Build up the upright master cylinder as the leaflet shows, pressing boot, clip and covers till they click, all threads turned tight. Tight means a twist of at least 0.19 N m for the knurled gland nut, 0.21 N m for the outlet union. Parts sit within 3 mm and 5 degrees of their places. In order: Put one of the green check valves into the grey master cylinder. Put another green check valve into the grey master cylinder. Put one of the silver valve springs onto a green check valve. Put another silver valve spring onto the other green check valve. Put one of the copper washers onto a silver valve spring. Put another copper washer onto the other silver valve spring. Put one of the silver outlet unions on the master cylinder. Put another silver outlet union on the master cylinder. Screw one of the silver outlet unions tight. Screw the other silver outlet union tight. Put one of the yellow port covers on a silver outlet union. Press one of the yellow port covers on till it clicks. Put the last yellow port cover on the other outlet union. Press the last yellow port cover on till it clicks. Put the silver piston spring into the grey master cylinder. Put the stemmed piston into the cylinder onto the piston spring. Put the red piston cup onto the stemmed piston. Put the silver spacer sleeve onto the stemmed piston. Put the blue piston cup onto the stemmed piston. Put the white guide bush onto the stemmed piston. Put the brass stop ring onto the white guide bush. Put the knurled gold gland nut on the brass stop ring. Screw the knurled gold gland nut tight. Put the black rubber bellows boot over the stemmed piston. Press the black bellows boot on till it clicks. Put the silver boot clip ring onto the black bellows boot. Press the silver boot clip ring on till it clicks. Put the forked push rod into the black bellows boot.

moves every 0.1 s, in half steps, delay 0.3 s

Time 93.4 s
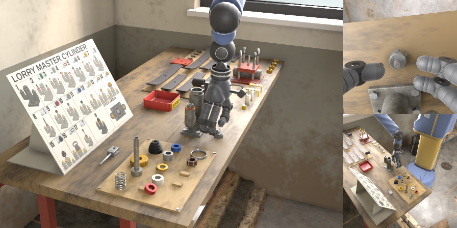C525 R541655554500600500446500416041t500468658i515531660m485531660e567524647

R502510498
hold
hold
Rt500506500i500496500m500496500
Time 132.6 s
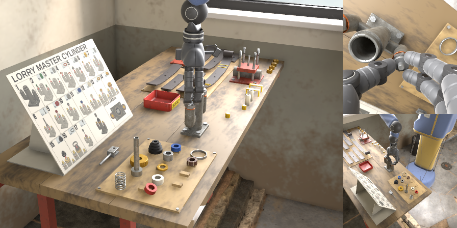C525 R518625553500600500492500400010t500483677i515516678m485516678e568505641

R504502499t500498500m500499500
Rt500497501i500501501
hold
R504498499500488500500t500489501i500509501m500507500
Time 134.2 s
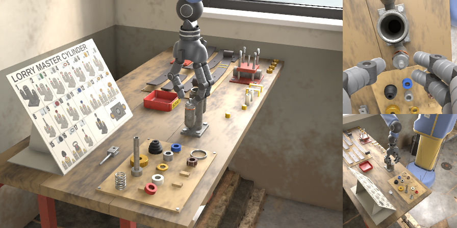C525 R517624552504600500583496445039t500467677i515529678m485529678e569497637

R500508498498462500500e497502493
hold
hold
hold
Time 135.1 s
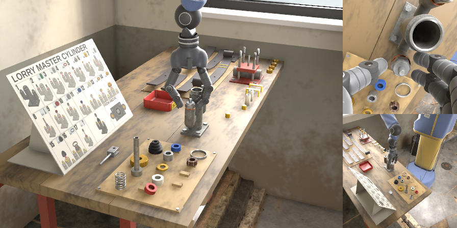C525 R517629552505600500600495501035t500471677i515528678m485528678e568495633

Ri500494500m500494500
Rt500505498i500497499m500497499
Rt500517494i500490496m500490496
Rt500527488i500483492m500483492
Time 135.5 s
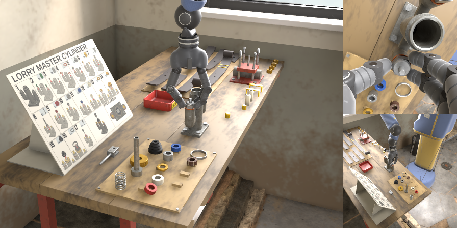C525 R517629552505600500600495500023t500476677i515521679m485521679e568495633

Rt500531486i500478491m500479491
R502496498500504500500m500479491
R504496499500518500500i500478491
R504496499500530502500
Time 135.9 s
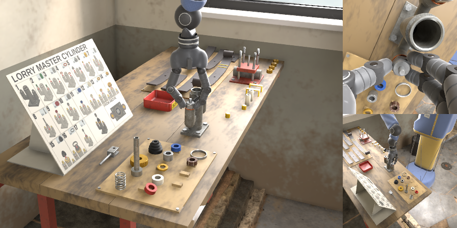C525 R517629552505600500600495500019t500478676i515519678m485519678e568495633

R504496501500534502500
R504496499500534500500
R504496499502534500500
R504496499502534500500e499510508
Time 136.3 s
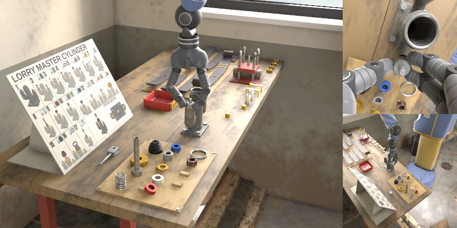C525 R517629552505600499599495486018t500478676i515519678m485519678e568496635

R504496499500534500500
R504496499500534500500
R504496499500536500500
R504496499500532500500
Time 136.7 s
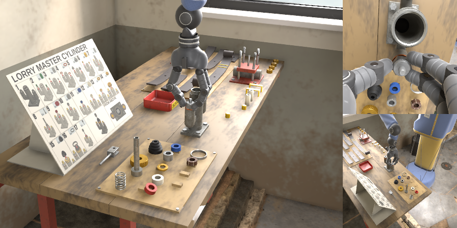C525 R517629552504600498593495463018t500478676i515519678m485519678e568498637

R504496499500524500500
R503496496500518500500
R503496496500514500500t500528487i500481492m500477490
R501496496500512500500e498502498
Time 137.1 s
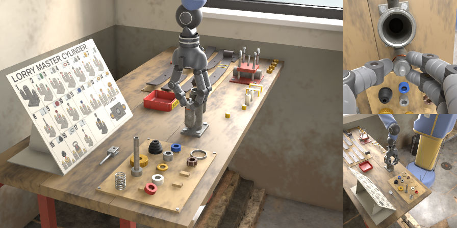C525 R517629553504600497581495442018t500479676i515517678m485520678e569501640

R501496496500512500500
R501496496500514500500
R501496496500524502500i500483492m500475490
R501496496502532502500
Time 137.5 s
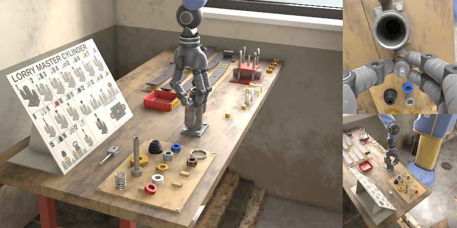C525 R517629553504600496576495435017t500479676i515516677m485521678e569502640

R501496496502534500500
R499496494500532500500i500486494m500473489
R497496493500524500500
R497496493500516502500
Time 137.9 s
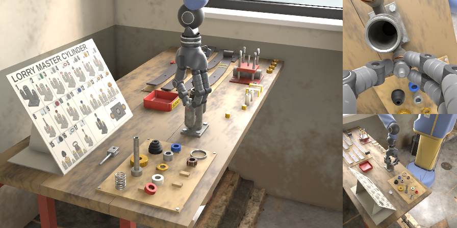C525 R518629553503600496564495423015t500480676i515514677m485522678e569503641

R502498498500496500500
hold
Ri500489495m500471488
hold
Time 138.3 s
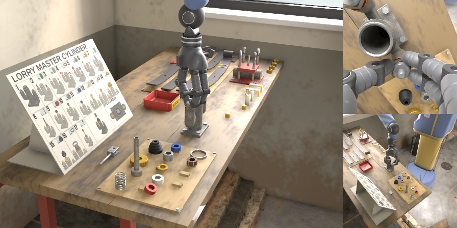C525 R518629553503600495553495416015t500480676i515512676m485523678e569505643

R501498496
Rt500516494i500494497m500482494
Rt500503499i500499499m500497499
Rt500499500i500501500m500501500
Rt500498500i500502500m500502500
Rt500497500i500503500m500503500
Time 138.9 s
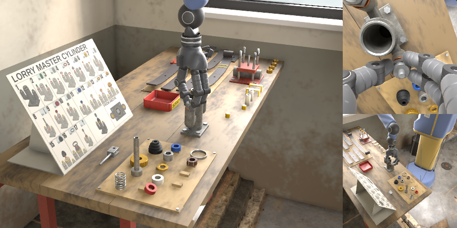C525 R518629553503600495557494418017t500479676i515513677m485524679e569505643

Rt500494500i500510501m500505500
Rt500490500i500516501m500506500
Rt500494500i500514501m500503499
Ri500507500
Ri500502500
hold
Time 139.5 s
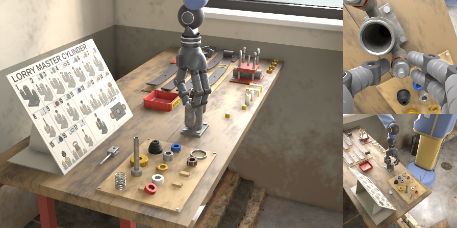C525 R518629553503600496556494417031t500472676i515523677m485529679e569505643

hold
R502480498500472502500t500506500i500494500m500494500
R502462498499442504500t500511500i500489500m500489500e509466493
R502454498499422504500t500511500i500489500m500489500e512454490
R503458496498412502500t500501500i500500501m500499500e510456487
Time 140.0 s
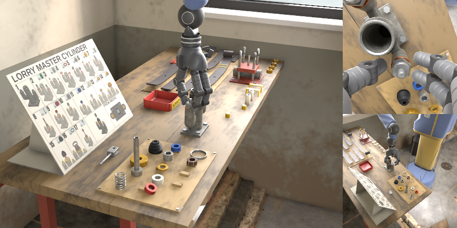C525 R518629553503600496558494419038t500469676i515530678m485530678e569505643

R502460498498408502500t500503499i500498499m500498499e512458490
R500460500499406504500t500503500i500497500m500497500e514458490
R505462507499408504500i500495500e517458495
R507462509500408502500t500503501m500496501e519458497
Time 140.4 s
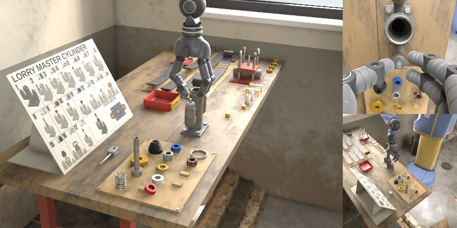C525 R518621553503600496594496465020t500478676i515521678m485521678e571496641

R511468518500408502500t500501500i500499500m500499500e522462504
R512478524500408502500t500505499i500497499m500497499e523468510
R515490531500408502500t500501500i500498500m500499500e522474514
R515498531500408500500t500499500e520478513
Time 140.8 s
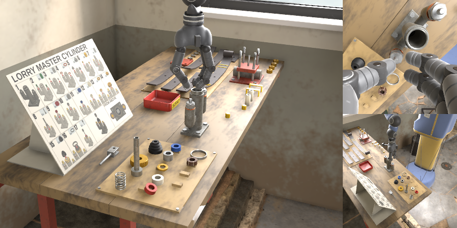C525 R519613555502600497595499532012t500483677i515517678m485517678e575486639

R515504533500406500500e518482511
R515508531500408502500e517484509
R518510529500408502500e515484508
R516510529500408500500e513486506
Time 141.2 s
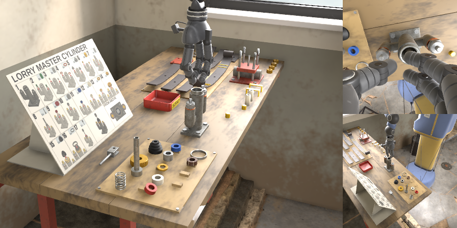C525 R522612562502600498553501585010t500484676i515515678m485516678e581479642

R515510531500408500500e513486506
R515512531502408500500
R515510531502406500500
R516512529500410500500
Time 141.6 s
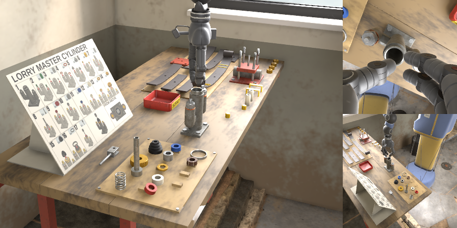C525 R525615569501600498488502599010t500483676i515515678m485516678e584474643

R514514527500422500500e506516525
R513514522502440500500e500540540
R508510513502466500500e497536532
R503502505500488500500
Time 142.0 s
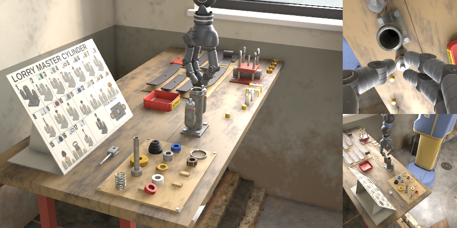C525 R528618576501600499429501570010t500483676i515515678m485516678e587471644

R503496496
hold
hold
hold
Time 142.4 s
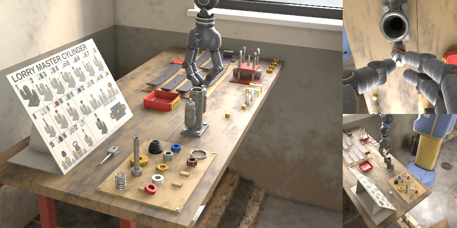C525 R529620579500600500416501553010t500483676i515515678m485516678e588476650

R502510498e493520507
R504520499e488534514
R504520499e487538516
R502512498500506500500e491534517
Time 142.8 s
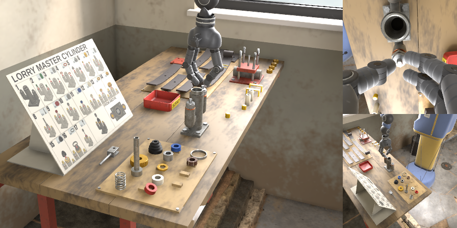C525 R529620578500600500416500554010t500483676i515515678m485516678e588476650

R502506498500540500500
R503504496502576502500
R501502496502596502500
R501500496500598502500e495530515
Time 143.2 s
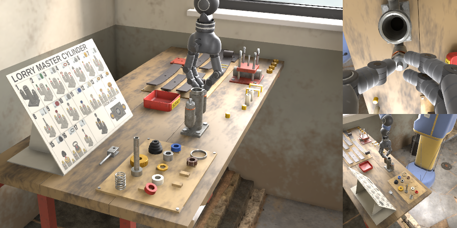C525 R529624578501600500418501558010t500483676i515515678m485516678e586482653

R500500500500598502500t500501501
R500498498502598502500
R500500498502598500500e494526511
R500500498500598502500m500498499
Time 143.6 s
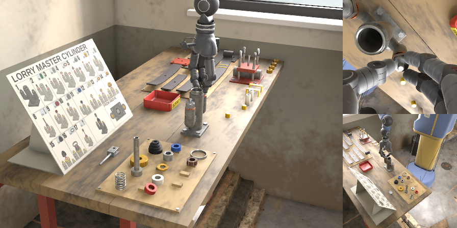C525 R529625578500600499474501597011t500482676i515515678m485516678e585488656

R502500498502598502500m500497499e498524512
R502500498502598500500t500501499m500496499
R500500498502598500500e495522507
R502500498500600502500t500502499m500496499
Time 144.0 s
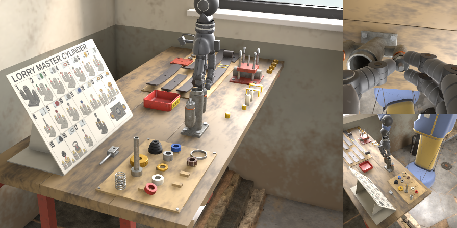C525 R528625578500600499545501589011t500483677i515515678m485518679e585493659

R502500498500600502500e498524512
R502500498502598502500m500495498
R503500496502594502500m500495498e497518506
R503500496500594502500m500494498e500506502
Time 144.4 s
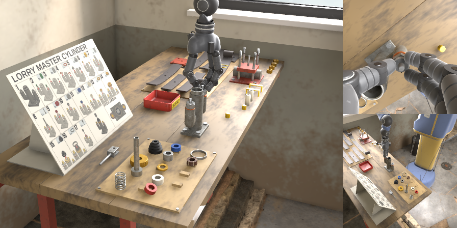C525 R528625579500600499593500536011t500483677i515515678m485517679e585497661

R502500498500592502500m500494498
R502500498500594502500e499516506
R502500498500596500500m500493497
R501496496500548500500
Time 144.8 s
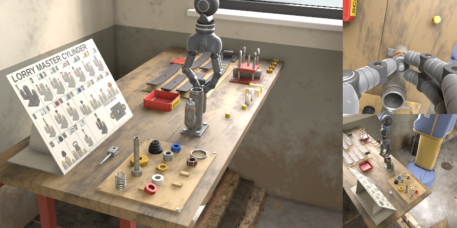C525 R528625579500600500595500467011t500483677i515516678m485517679e585499662

R499490496500470500500
R499486496500420500500e503478492
R501488496500408500500m500493498e503476492
R503492496500408500500m500498500e502496500
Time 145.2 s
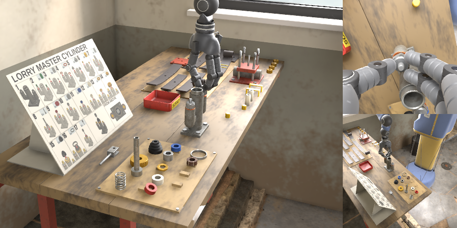C525 R528625579500600500571500430011t500483677i515516678m485517678e584502663

R505496497500406500500t500499500m500503501
R502498498500404498500m500504501
R503498496500402498500
R503498496500404498500m500502501e501486494
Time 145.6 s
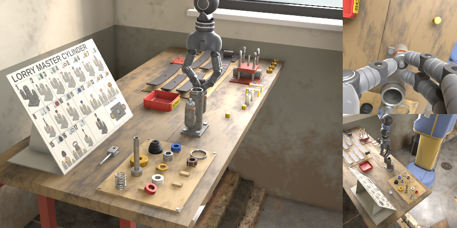C525 R528623578500600500599500488007t500484676i515516678m485511677e585498662

R503496496500404500500
R503496496498404500500e502482490
R503498496500402498500
R502496498500402498500
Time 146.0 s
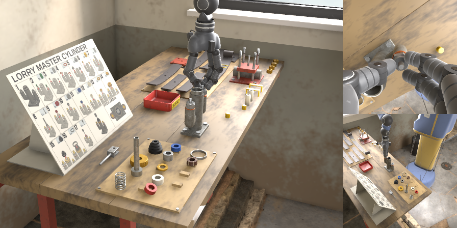C525 R528624579500600500583500556010t500483676i515515678m485515678e585496661

R504498499500402498500e501488494
R504496499498404500500
R503496496498404500500e504480490
R502496498500402498500
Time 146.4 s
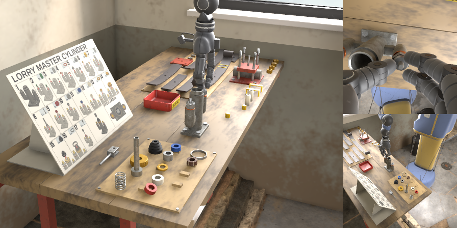C525 R529624578500600500525500597010t500483676i515515678m485515678e585492658

R503496496500402498500
R502500498500404500500e500484488
R502504500500404500500
R502504500500452500500
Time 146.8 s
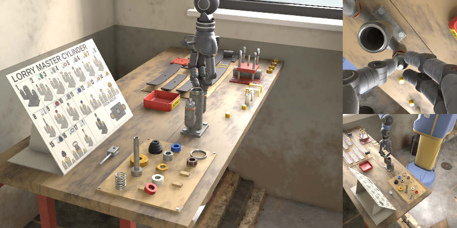C525 R529623578501600500454500589010t500483676i515515678m485515678e586487656

R502504498500530500500
R502504498500582500500e494528513
R501502496500596502500
R501502496502598502500
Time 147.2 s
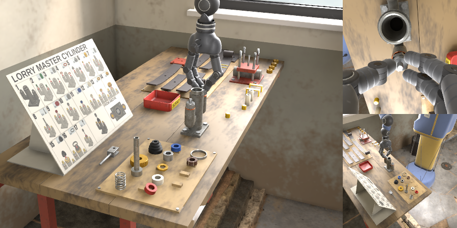C525 R529624578500600500420500560010t500483676i515515678m485515678e586484654

R500502498502600502500e496528514
R500500498500600502500
R500500498500598502500t500500501e498526514
R502500498500598502500m500498499
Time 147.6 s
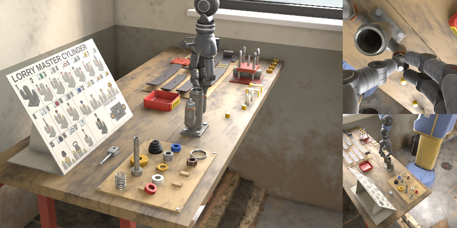C525 R529625578500600500477500597010t500483676i515515678m485516678e585489656

R502500498502598500500
R502502498502600500500e494526509
R503500496502600500500m500497499
R503500496500598502500e498524510
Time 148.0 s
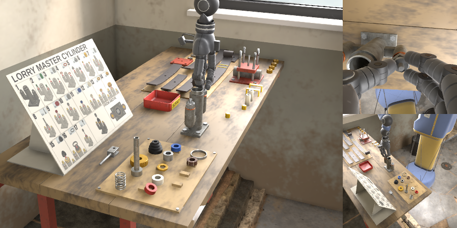C525 R528625578500600499546501589011t500483677i515516678m485517679e585493659

R502500498500598502500
R502500498500598502500m500496499
R503500496500598502500e497512504
R503500496502594502500m500495499e498502500
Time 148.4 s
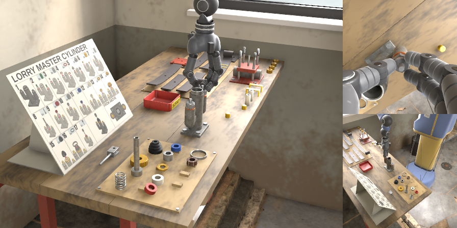C525 R528625579500600500593500536011t500483677i515516678m485517679e585497661

R503500496502592500500t500500499m500495498
R503500496500594500500e499520508
R500500498500596502500
R500496498500548502500i500499500
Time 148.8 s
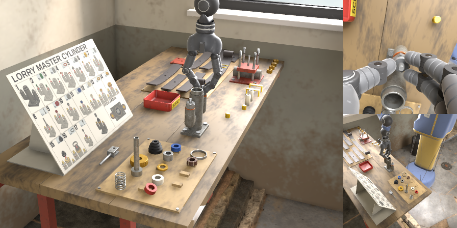C525 R528625579500600500595501467011t500483677i515516678m485517679e584499662

R499490496500470500500t500501500e502492500
R499486496500420500500m500495499e503480494
R501488496500406500500t500501500i500497499m500495498e505478495
R505494497500404500500i500499499m500501500e502496500
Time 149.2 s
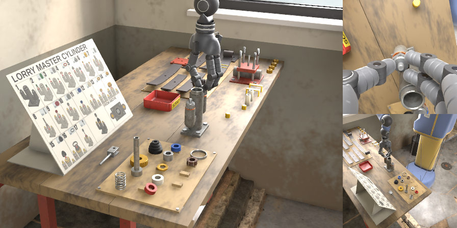C525 R529625579500600500572500430012t500482676i515517678m485516678e584503663

R504498499500406498500m500503501
R502498498500408498500i500501500
R501498496498408498500m500502501
R503496494498406500500
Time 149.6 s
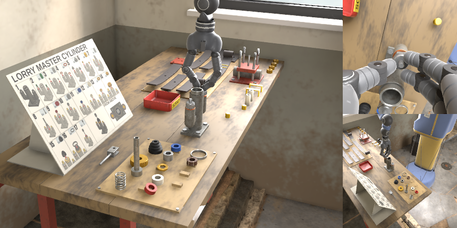C525 R528623578500600500600500491008t500483676i515514678m485513677e585498662

R503496496500404500500e503484494
R502496498500402500500
R503496496500404498500e500482490
R503498496500404498500
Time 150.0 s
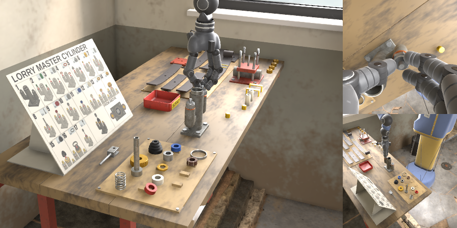C525 R528624578500600499582500557009t500483676i515515678m485515678e585497661

R503496496500402500500e502482490
R504498499500402500500
R504496499498402498500e504482490
R502496500500404498500
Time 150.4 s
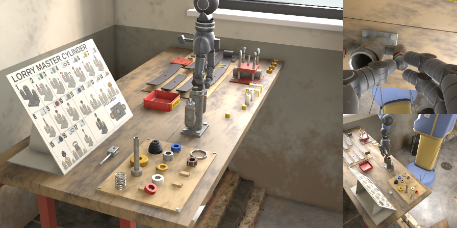C525 R528624578500600500525500597009t500483676i515515678m485515678e585492659

R502498498500404498500
R502500498500404498500e498484488
R502502498498404500500
R502502498500428500500
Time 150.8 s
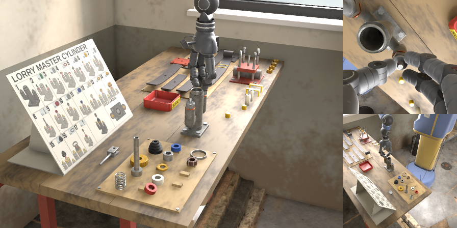C525 R529624578500600500455500589009t500483676i515515678m485515678e586488656

R502500498500466500500
hold
hold
R502498498500508500500
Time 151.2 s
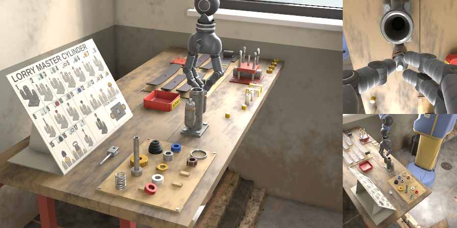C525 R529624578500600500413500549009t500483676i515515678m485515678e586484654

R502502498500540500500e497512506
R502504498502576500500
R503502496502594502500
R501502496500598502500e497530518
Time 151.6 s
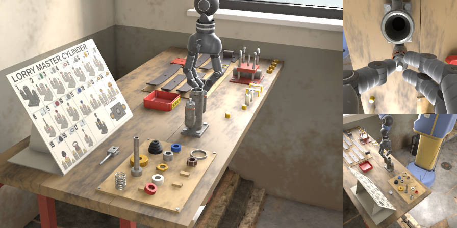C525 R529625578500600500415501553009t500483676i515515678m485515678e586484654

R500502498500598502500t500499501
R500500498502598502500i500501501
R502500498502598502500e496526512
R500502498500598502500i500502501
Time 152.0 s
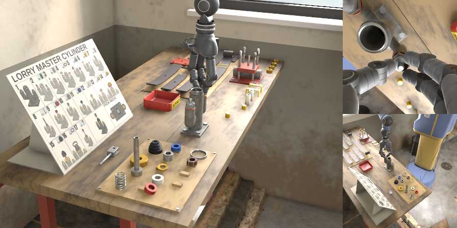C525 R529625578500600499467501594009t500483676i515514677m485515678e585488656

R502502500500598500500
R500502500500598500500i500503501e494528509
R500502498502598500500
R500502498502598500500i500503502e495522507
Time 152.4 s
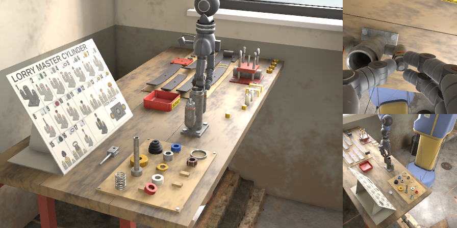C525 R529625578500600499537501593009t500483677i515514678m485516678e585493659

R502502498502598502500t500501500
R504502499502598502500i500503502m500497499
R504502499500598502500t500501499e500522510
R502502498500598502500i500504502
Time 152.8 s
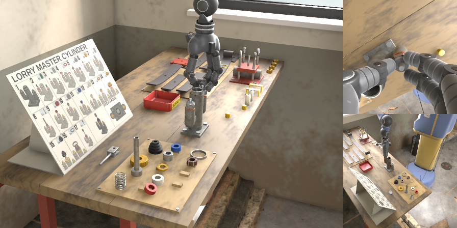C525 R528625579500600499589500546011t500482677i515515678m485518679e584497661

R502502498500598502500m500496499
R502502498500598502500
R502502498500598502500e497522506
R502502498500574500500i500504502m500495498
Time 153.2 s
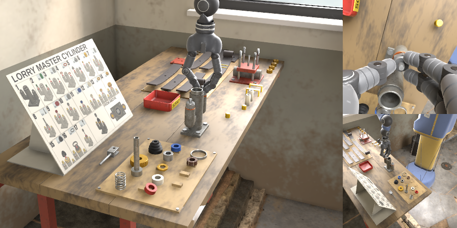C525 R528625579500600500597500476011t500483677i515514678m485517679e584501663

R503496496500502500500
R501490496500434500500
R501490496500406500500i500502500m500495498e503480494
R503492496500400500500i500498498m500499499e503478492
